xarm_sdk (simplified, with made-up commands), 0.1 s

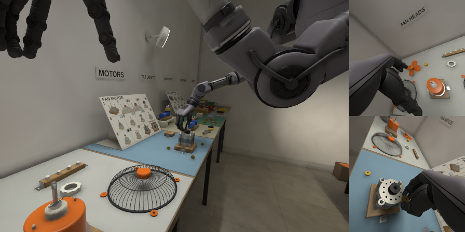R 361 -508 106, -1 0 -100, 84 54 -1, 12, tips 15 34 123, 22 62 125, 5 61 124, -12 41 60, -27 38 55. L 602 157 394, 0 0 -100, -100 0 0, 96, tips 15 12 123, 26 -105 124, 5 -106 125, -16 -106 122, -40 -102 103. Base. Camera 468 399 360, -5 -98 -20, -100 4 5
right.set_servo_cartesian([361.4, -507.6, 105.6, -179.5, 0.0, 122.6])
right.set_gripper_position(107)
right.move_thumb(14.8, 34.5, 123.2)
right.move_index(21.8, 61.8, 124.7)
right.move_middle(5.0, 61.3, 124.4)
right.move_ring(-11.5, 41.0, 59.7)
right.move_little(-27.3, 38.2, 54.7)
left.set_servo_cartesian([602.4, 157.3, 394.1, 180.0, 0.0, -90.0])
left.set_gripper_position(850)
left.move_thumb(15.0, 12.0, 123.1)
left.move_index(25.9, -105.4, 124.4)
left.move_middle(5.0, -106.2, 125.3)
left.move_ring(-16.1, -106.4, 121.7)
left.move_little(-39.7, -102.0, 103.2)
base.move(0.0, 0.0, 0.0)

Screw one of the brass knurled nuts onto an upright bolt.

right.set_servo_cartesian([362.3, -506.9, 105.6, -179.9, -0.1, 105.6])
right.set_gripper_position(0)
right.move_thumb(16.1, 45.0, 120.1)
right.move_index(21.8, 55.6, 122.9)
right.move_middle(5.0, 56.0, 122.3)
right.move_ring(-11.5, 42.0, 56.7)
right.move_little(-27.3, 39.2, 52.7)
left.set_servo_cartesian([602.4, 157.2, 394.2, 180.0, 0.0, -90.0])
base.move(0.1, -0.1, 0.0)
